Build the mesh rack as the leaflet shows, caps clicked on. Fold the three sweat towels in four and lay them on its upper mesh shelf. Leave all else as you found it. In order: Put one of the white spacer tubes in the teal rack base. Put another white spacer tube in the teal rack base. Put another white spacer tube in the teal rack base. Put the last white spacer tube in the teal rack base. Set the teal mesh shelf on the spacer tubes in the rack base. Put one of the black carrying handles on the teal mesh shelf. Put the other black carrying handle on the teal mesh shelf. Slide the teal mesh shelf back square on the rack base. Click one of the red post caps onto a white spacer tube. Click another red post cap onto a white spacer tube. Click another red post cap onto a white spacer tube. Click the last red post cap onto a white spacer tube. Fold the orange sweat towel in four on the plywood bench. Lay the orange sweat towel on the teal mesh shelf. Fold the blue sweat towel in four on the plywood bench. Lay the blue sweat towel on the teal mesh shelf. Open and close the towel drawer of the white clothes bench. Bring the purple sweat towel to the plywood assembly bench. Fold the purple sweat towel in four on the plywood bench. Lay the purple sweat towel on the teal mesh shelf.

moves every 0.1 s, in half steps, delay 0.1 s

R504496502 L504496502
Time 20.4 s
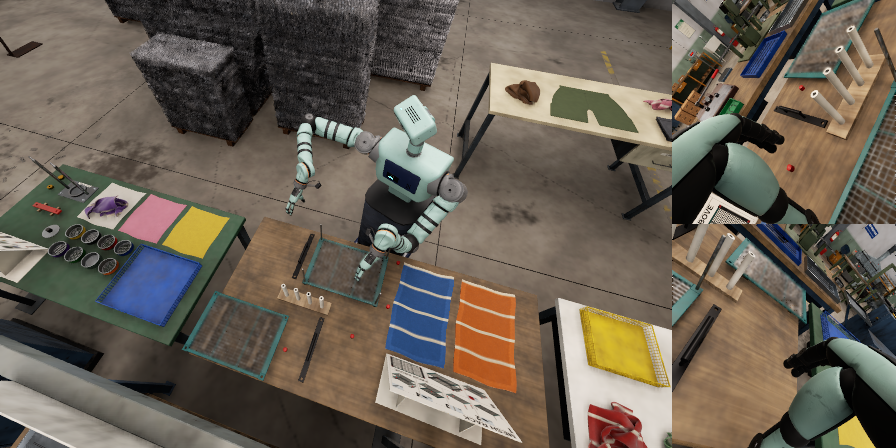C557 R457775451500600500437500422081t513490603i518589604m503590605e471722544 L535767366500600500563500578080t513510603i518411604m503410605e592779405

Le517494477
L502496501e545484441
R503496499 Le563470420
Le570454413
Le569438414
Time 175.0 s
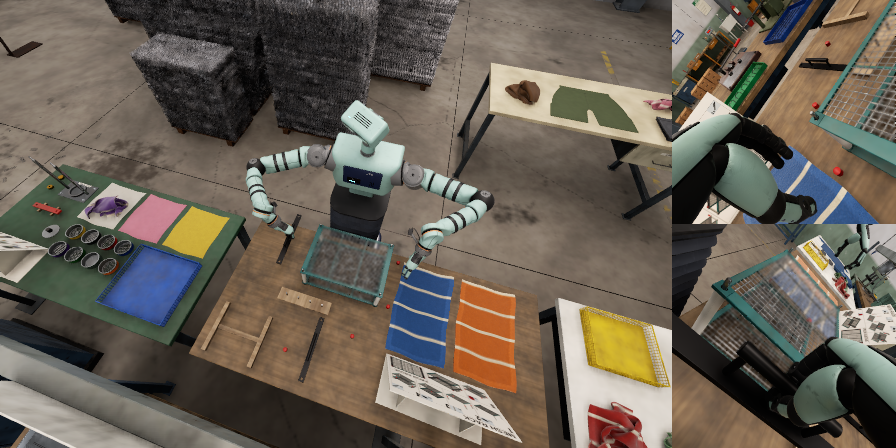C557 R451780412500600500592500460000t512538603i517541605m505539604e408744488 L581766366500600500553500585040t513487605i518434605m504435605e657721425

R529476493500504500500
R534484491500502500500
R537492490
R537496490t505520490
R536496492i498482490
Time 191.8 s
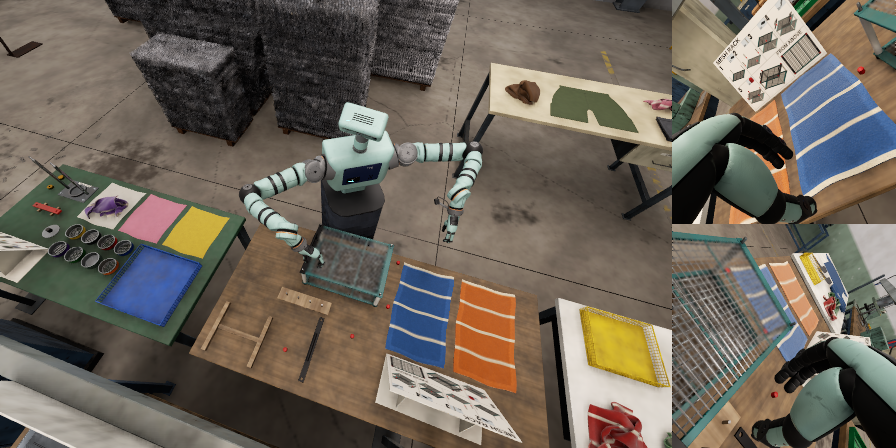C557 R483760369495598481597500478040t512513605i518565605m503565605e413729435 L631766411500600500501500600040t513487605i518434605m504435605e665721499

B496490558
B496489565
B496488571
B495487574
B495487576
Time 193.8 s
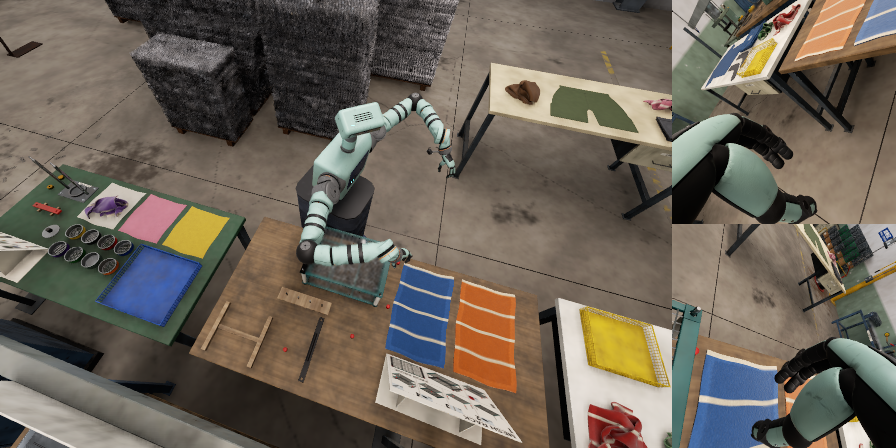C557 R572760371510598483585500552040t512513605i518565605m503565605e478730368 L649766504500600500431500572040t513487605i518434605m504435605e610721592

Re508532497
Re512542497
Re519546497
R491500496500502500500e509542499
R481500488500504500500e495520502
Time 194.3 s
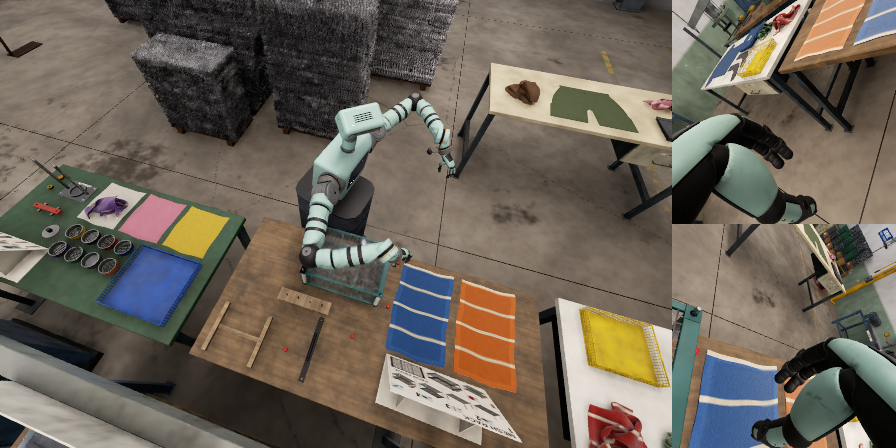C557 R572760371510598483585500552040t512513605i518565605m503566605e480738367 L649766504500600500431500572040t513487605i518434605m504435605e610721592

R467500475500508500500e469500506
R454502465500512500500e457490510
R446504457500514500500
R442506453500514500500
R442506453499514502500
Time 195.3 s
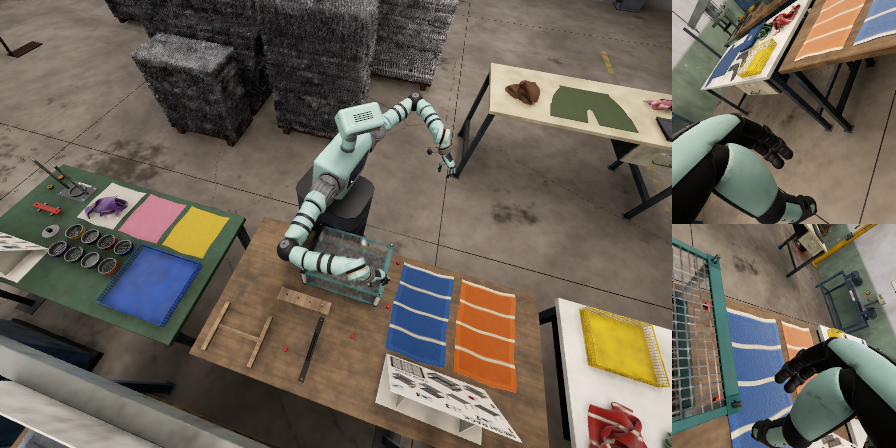C557 R545763348506598481595500530040t512513605i518565605m503566605e458738374 L649766504500600500431500573040t513487605i518434605m504435605e610721592

R444506454500516500500
R444506454499516502500
R444506454499514502500
R444504454499514502500e487520510
R444504454499516502500
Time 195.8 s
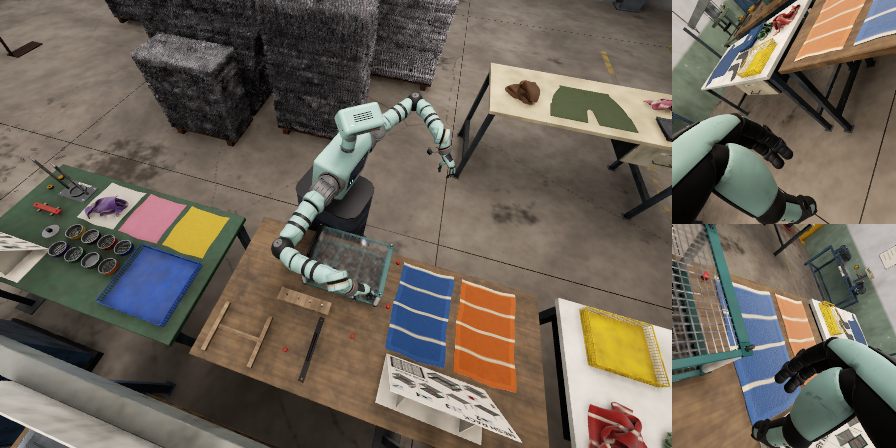C557 R529765334504598481599500516040t512513605i518565605m503566605e451743378 L649766504500600500431500573040t513487605i518434605m504435605e610721592

R444504454500516500500
R444504454500516500500
R444504454499514502500
R444508454499514502500
R445514457497516501500
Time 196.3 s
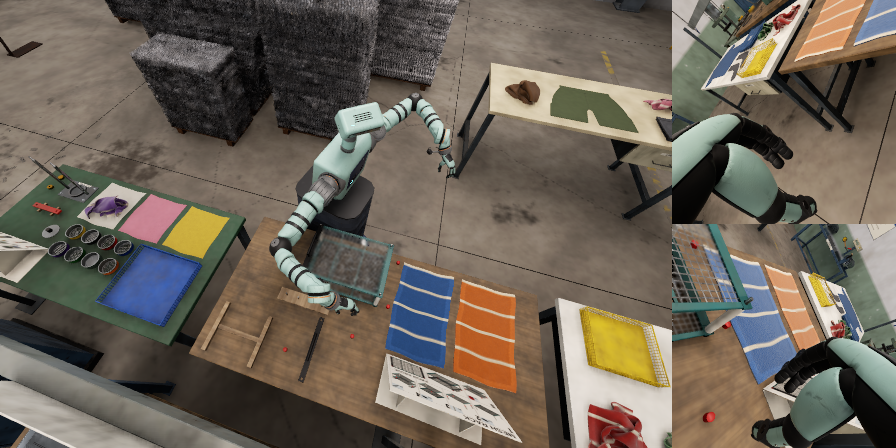C557 R513768320501598481600500502040t512513605i518565605m503566605e449747380 L649766504500600500431500572040t513487605i518434605m504435605e610721592

R448524460497516501500
R448534464499514502500
R451540468500514500500
R453542469500514500500
R454544469499514502500
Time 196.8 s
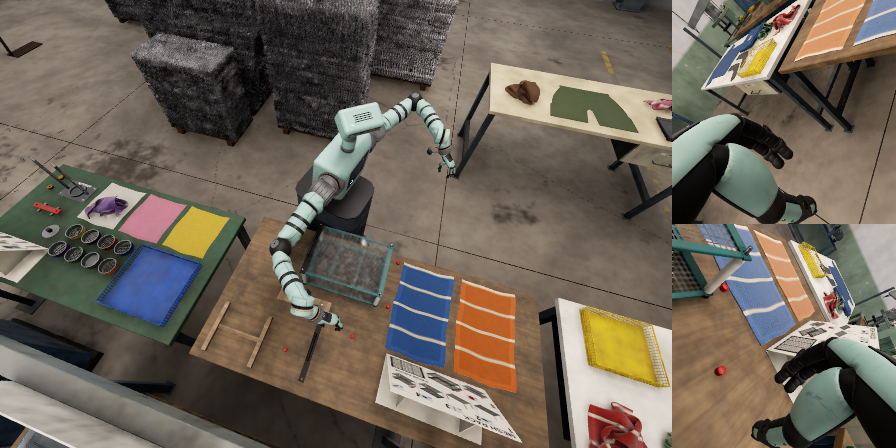C557 R499777309498598482599499488040t512513605i518565605m503566605e448751382 L649766504500600500431500572040t513487605i518434605m504435605e610721592

R454544471497512501500
R454546471497512501500
R454544469499514502500
R455548472500514500500
R460552476498512499500
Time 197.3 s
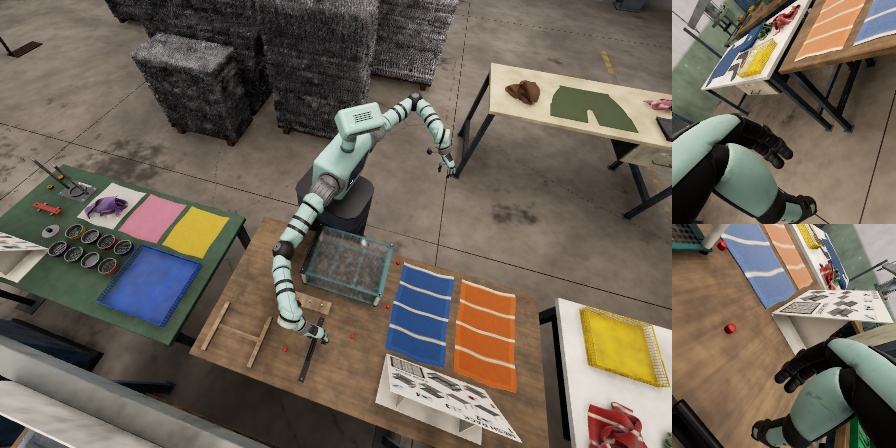C557 R486791300495598482597500475040t512513605i518565605m503566605e450757382 L649766504500600500431500572040t513487605i518434605m504435605e610721592

R472550484497508501500
R486544492499504502500
R493534497
R497522501
R499508502
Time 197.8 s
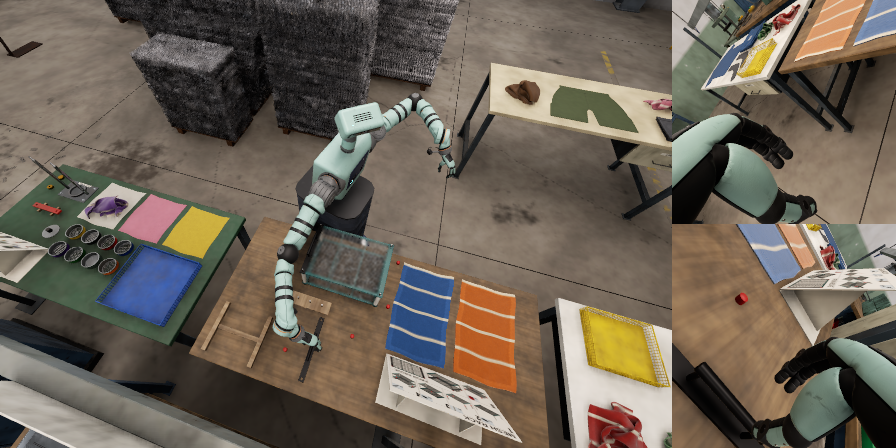C557 R480804297494598482596500470040t512513605i518565605m503566605e454761381 L649766504500600500431500572040t513487605i518434605m504435605e610721592

hold
hold
R500496504
hold
R499496502
Re487476499
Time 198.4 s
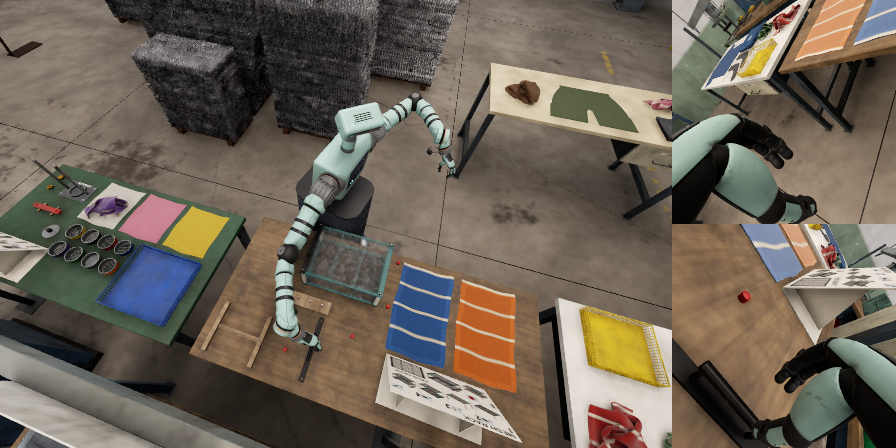C557 R481805297494598482596500470040t512513605i518565605m503566605e454762381 L649766504500600500431500572040t513487605i518434605m504435605e610721592

Re477454497
R498496504e481448494
Re489454495
Re494454493
Re499454493
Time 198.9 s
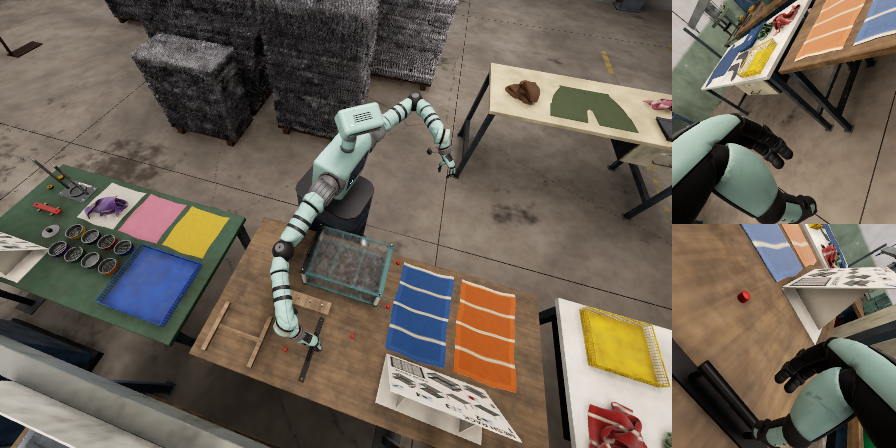C557 R481805297494598482596500470040t512513605i518565605m503566605e450752380 L649766504500600500431500572040t513487605i518434605m504435605e610721592

hold
Re502490496
hold
hold
hold
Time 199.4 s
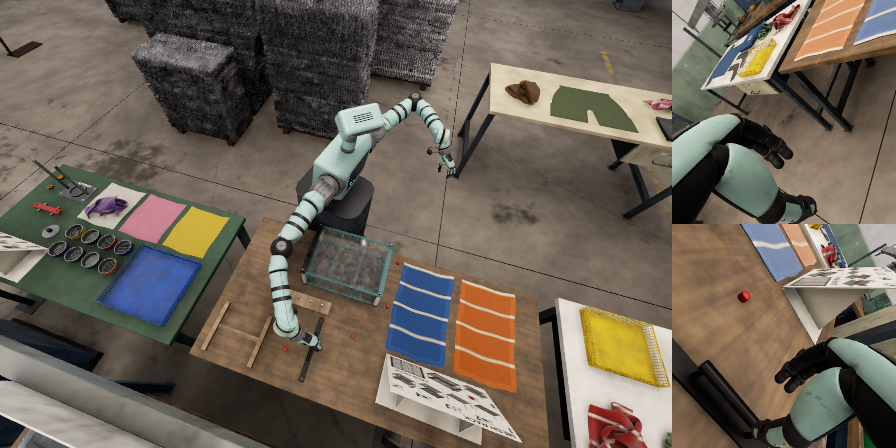C557 R481805297494598482595500470040t512513605i518565605m503566605e450745379 L649766504500600500431500572040t513487605i518434605m504435605e610722592

R498502504
R499510502
R499520502e507526503
R501530503
R501534503
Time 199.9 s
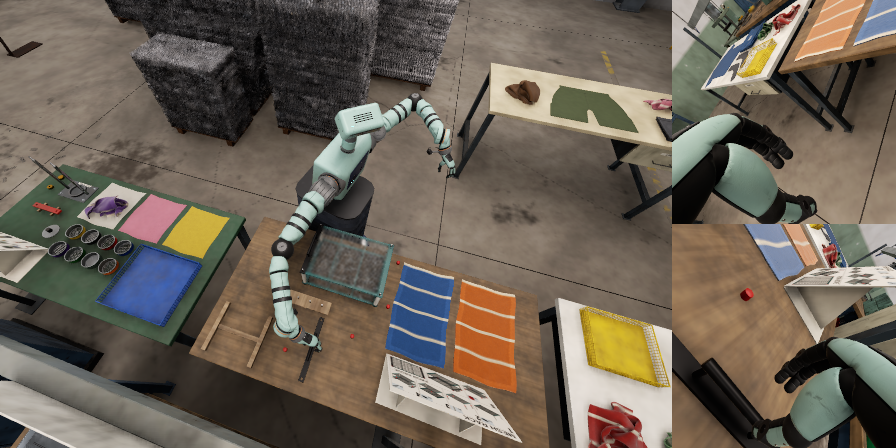C557 R481808297494598482596500471040t512513605i518565605m503566605e451748379 L649766504500600500431500572040t513487605i518434605m504435605e610722592

R498536504
R499534502
R499534502
R499530502
R501522503
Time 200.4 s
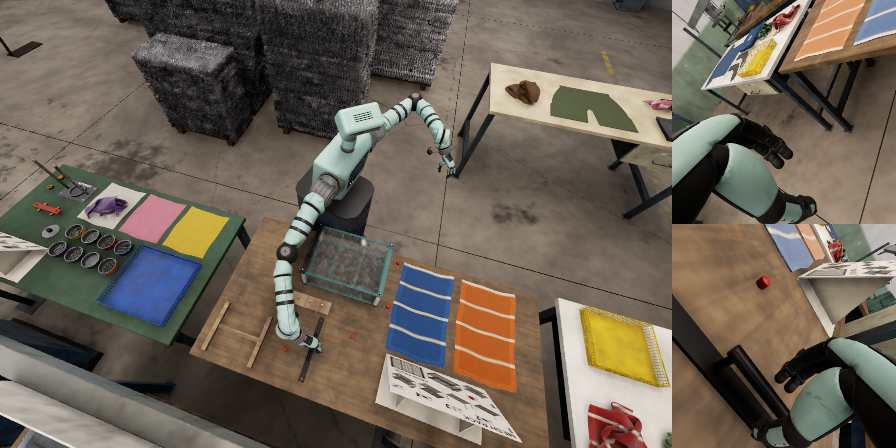C557 R481819297494598482596500470040t512513605i518565605m503566605e455756379 L649766504500600500431500572040t513487605i518434605m504435605e610721592

R501514503
R498508504
hold
hold
R499496502
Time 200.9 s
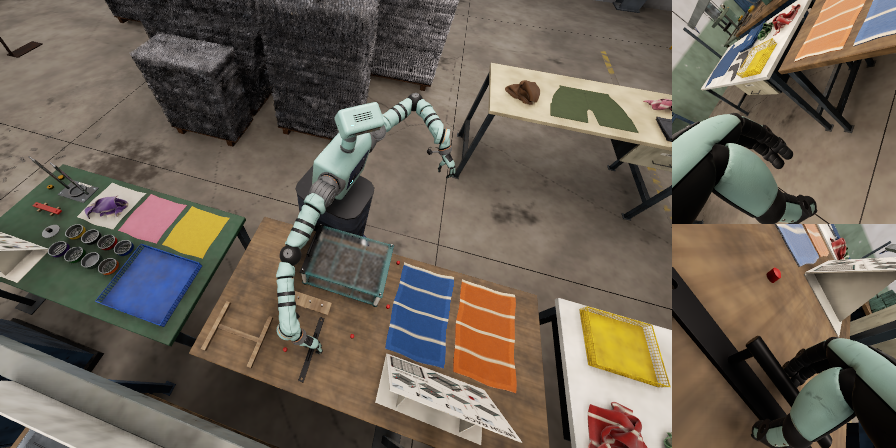C557 R481823297494598482596500470040t512513605i518565605m503566605e457759379 L649766504500600500431500572040t513487605i518434605m504435605e610721592

hold
Rt500504500i500497500m500497500
Rt500506500i500495500m500495500
Rt500506500i500495500
Rt500505500i500495500m500495500
Rt500505500i500495500m500495500
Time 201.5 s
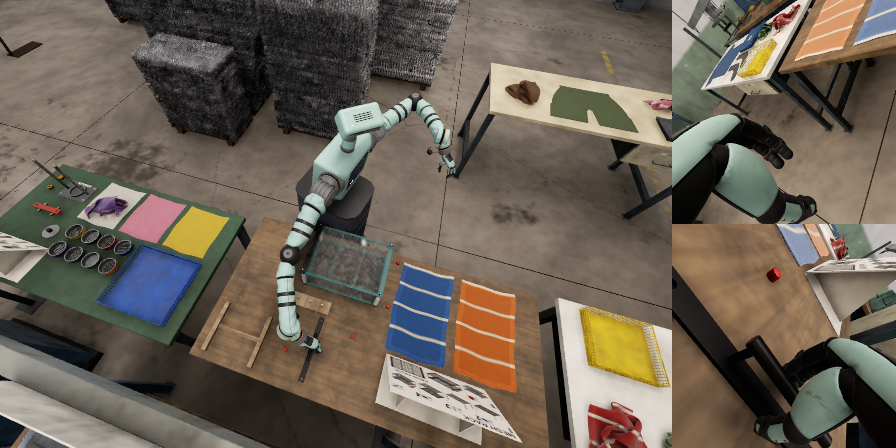C557 R481824297494598482596500470031t512518605i518561605m503561605e457759378 L649766504500600500431500572040t513487605i518434605m504435605e610721592

Rt500505500i500495500m500495500
Rt500505500i500495500m500495500
Rt500505500i500495500m500495500
Rt500505500i500495500m500495500
Rt500505500i500494500m500495500
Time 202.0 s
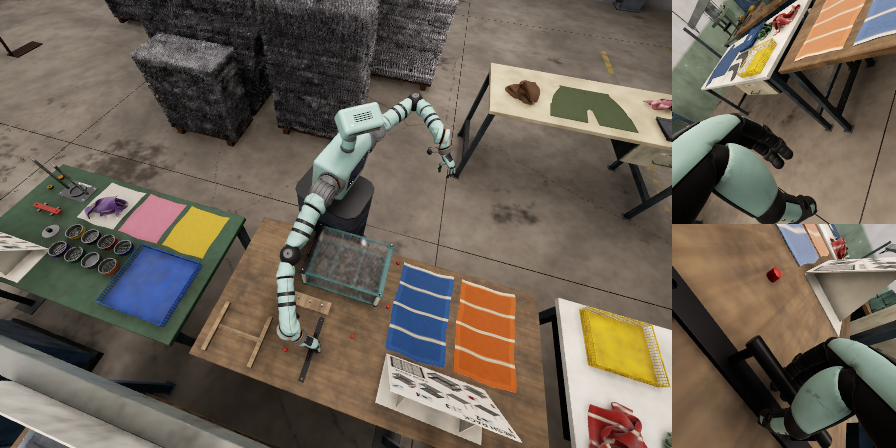C557 R481824297494598482596500470017t513525605i518554605m503554605e457759378 L649766504500600500431500572040t513487605i518434605m504435605e610721592

Rt500506500i500494500m500495500
Rt500506500i500494500m500495500
Rt500506500i500494500m500495500
Rt500506500i500494500m500495500
hold
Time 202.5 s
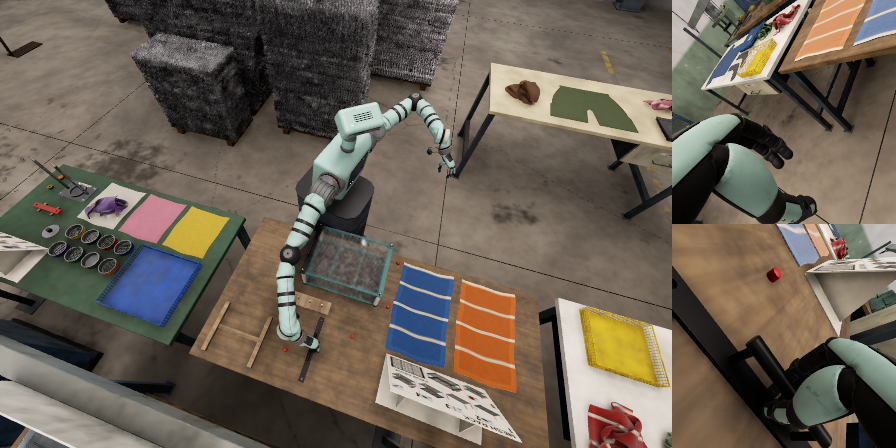C557 R481824297494598482596500470001t513532605i518546606m503547605e457759378 L649766504500600500431500572040t513487605i518434605m504435605e610721592

Rt501509497i499493498m500497499
Rt502519492i498488495m500495497
Rt504527485i498483491m501493495
Rt504526486i498482491
Rt505523488i498481491m500493497
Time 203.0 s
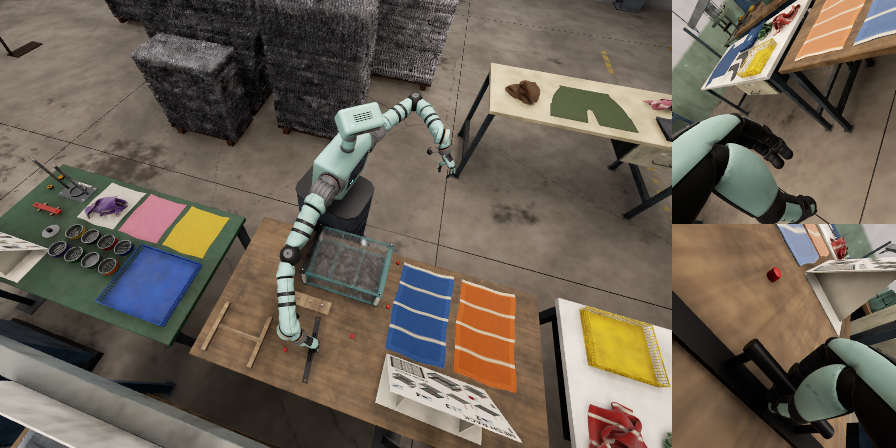C557 R481824297494598482596500470000t511538604i517542605m504542604e457759378 L649766504500600500431500572040t513487605i518434605m504435605e610721592

hold
R501494503
R503494503
Rt506523489
hold
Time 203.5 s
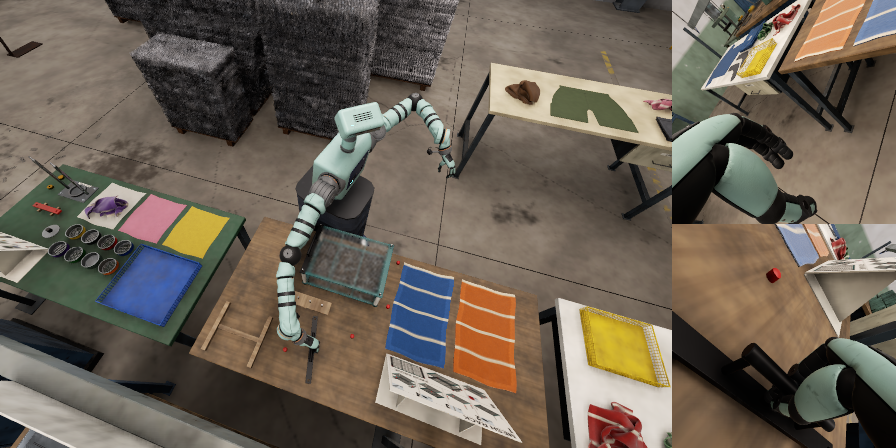C557 R481823297494598482596500470000t511539603i518541605m502540604e457759379 L649766504500600500431500572040t513487605i518434605m504435605e610721592

hold
R499490502
R499484502
R498478504t507524488i497482490m502494497
R498474504
